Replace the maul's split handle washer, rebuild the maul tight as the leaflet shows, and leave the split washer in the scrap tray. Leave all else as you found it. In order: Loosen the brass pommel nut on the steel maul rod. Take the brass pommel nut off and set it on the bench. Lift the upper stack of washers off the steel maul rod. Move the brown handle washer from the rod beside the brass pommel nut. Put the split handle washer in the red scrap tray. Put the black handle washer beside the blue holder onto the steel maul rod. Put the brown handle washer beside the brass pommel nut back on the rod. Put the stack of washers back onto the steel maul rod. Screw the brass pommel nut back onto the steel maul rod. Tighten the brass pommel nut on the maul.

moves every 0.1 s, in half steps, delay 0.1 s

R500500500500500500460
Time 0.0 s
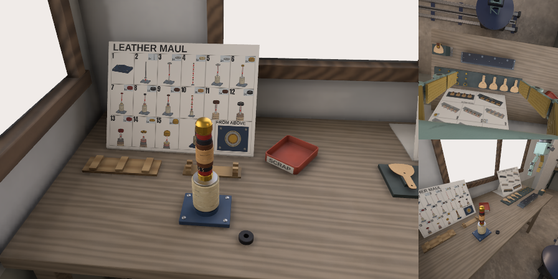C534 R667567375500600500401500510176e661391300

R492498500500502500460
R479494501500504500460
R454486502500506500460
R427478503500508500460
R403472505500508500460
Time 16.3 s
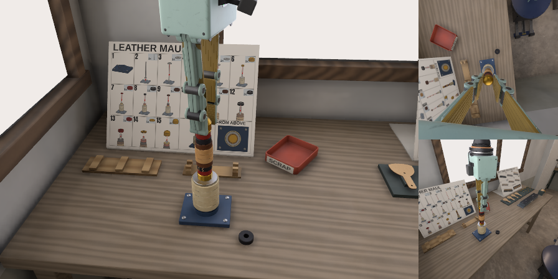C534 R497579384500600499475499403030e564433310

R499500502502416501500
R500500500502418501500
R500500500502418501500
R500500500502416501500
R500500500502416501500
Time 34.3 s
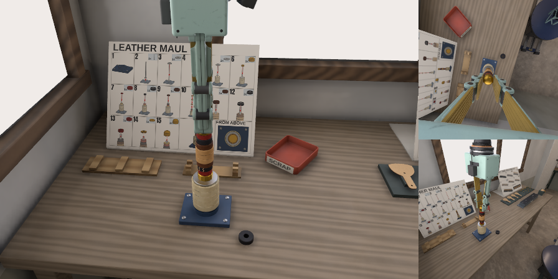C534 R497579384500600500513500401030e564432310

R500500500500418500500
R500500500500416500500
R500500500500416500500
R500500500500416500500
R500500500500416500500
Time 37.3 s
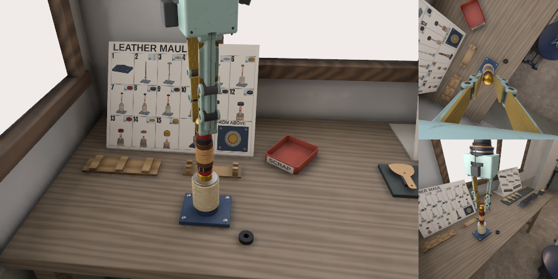C534 R497579384500600500515500401040e564432310

R500500500500584500500
R500500500500584500500
R500500500500582500500
R500500500500584500500
R500500500500584500500
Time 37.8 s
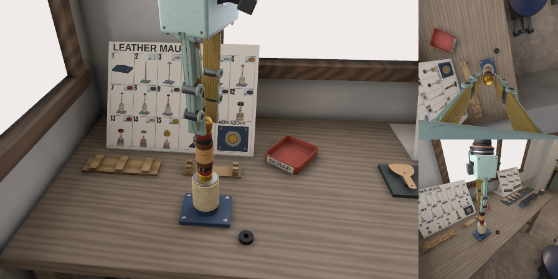C534 R497579384500600500442500418040e564432309

R500500500500584500500
R500500500498582499500
R500500500498584499500
R499500502500584500500
R500500500500582500500
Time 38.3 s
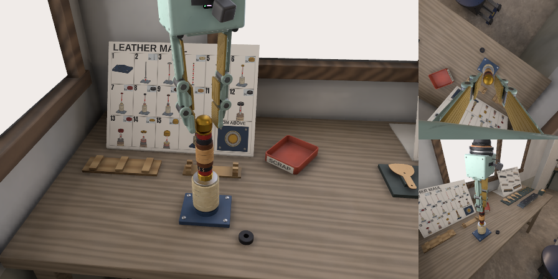C534 R497579384500600500402500481040e564433310

R500498500500584500500
R500500500500584500500
R498500499500584500500
R500500500500582500500
R500500500500582500500
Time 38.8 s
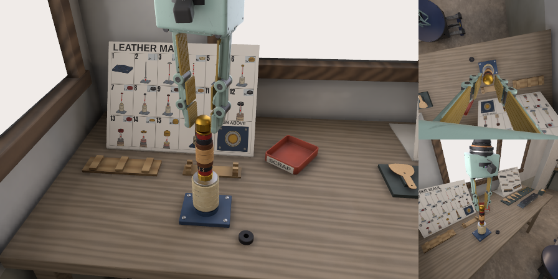C534 R497579384500600500416500554040e564433310

R500500500500584500500
R500500500500584500500
R500500500500582500500
R500500500500584500500
R500500500500584500500
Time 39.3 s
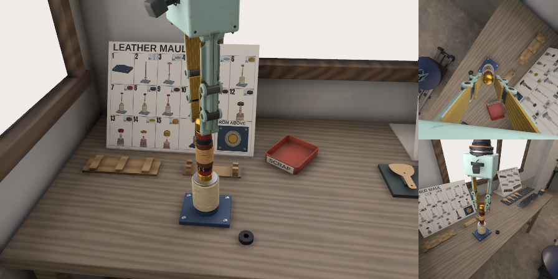C534 R497579384500600500477500597040e564433310

R500500500500584500500
R500500500500568500500
R500500500500536500500
hold
hold
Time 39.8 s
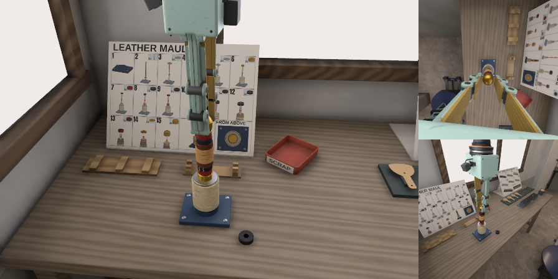C534 R497579384500600500524500597040e564433310

R500500500500498500460
R500500500
hold
hold
hold
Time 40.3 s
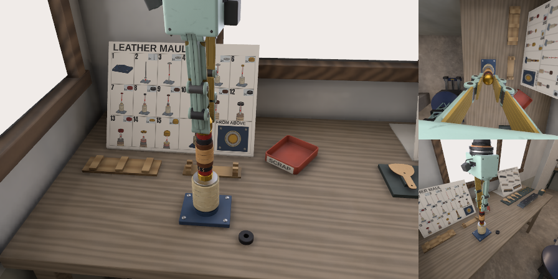C534 R497579384500600500523500597030e564433310

hold
R500500500500496500500
R500500500500470500500
R500500500500438500500
R500500500500418500500
R500500500500416500500
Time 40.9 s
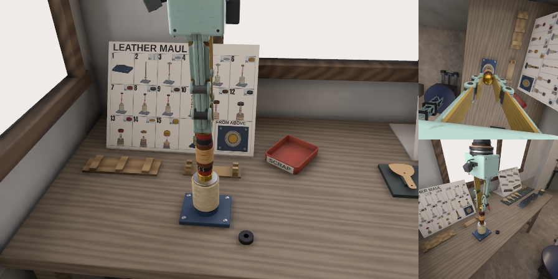C534 R497579384500600500494500600030e564433310

R500500500500416500500
R500500500500416500500
R500500500500416500500
R500500500500416500500
R500500500500418500500
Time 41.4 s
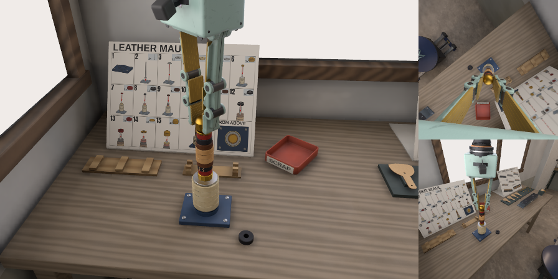C534 R497579384500600500431500573030e564433310

R500500500500416500500
R500500500500416500500
R500500500500416500500
R500500500500418500500
R500500500500416500500
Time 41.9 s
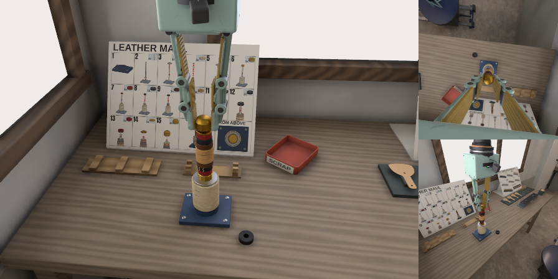C534 R497579384500600500400500498030e564432309

R500498500500416500500
R500498500500416500500
R500498500500416500500
R500498500500418500500
R500498500500418500500
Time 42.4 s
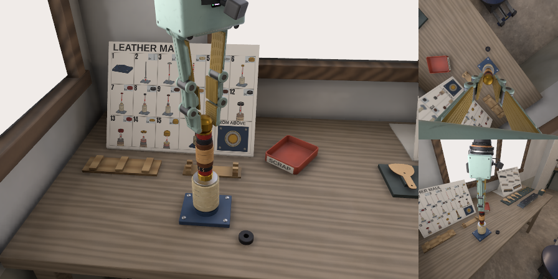C534 R497579384500600500429500429030e564432309

R500500500500416500500
R500500500500416500500
R500500500500416500500
R500500500500416500500
R500500500500416500500
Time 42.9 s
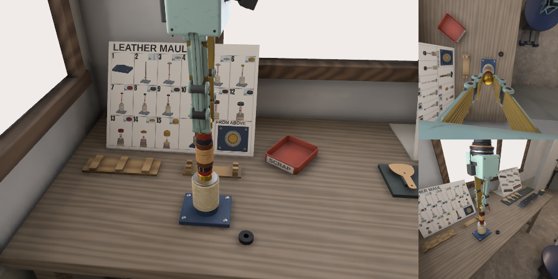C534 R497579384500600500498500400030e564432309

R500500500500416500500
R500500500500416500500
R500500500500418500500
R500500500500416500500
R500500500500416500500
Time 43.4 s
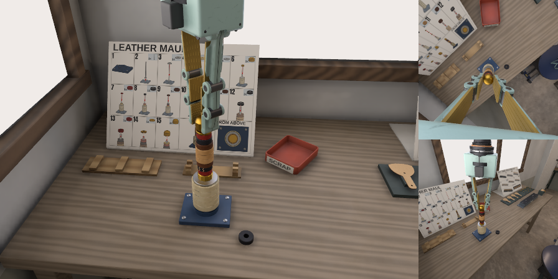C534 R497578384500600500567500426030e564432310

R500500500500418500500
R500500500500418500500
R500500500500416500500
R500500500500416500500
R500500500500416500500
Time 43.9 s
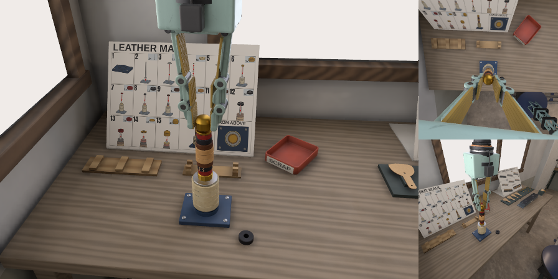C534 R497578384500600500600500493030e564432310

R500498500500416500500
R500498500500420500500
R500494500500448500500
R500492500500478500500
R500492500
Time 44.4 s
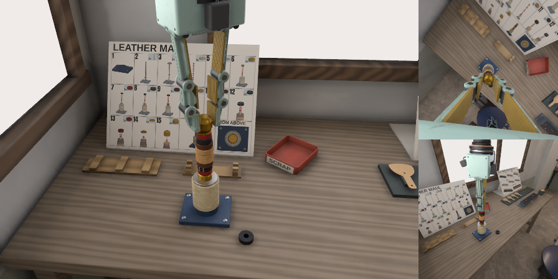C534 R497578384500600500585500552030e564432309

hold
hold
R500488500
R496474499500502500500
R475458500500512500500
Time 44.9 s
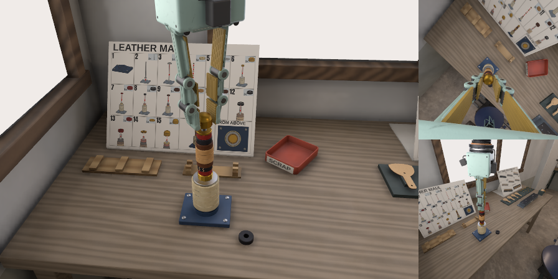C534 R497577384500600500585500553030e565432309

R447456498500520500500
R416476498501524498500
R399506498501526498500
R402546501500526500500
R419576499501526502500
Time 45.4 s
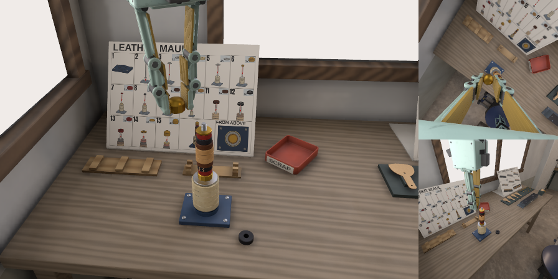C534 R479570384502600499594499535030e553443309

R444598501503526505500
R461608500503526505500
R475614500503526505500
R485616500503526505500
R494616500503526503500
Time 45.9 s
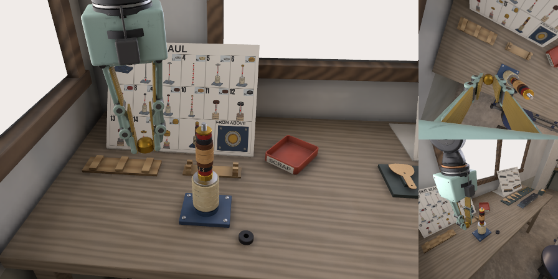C534 R468593384501600499599499515030e545459312

R498616499501526502500
R500616500501526502500
R500610500501524502500
R502592501501516502500
R502570501
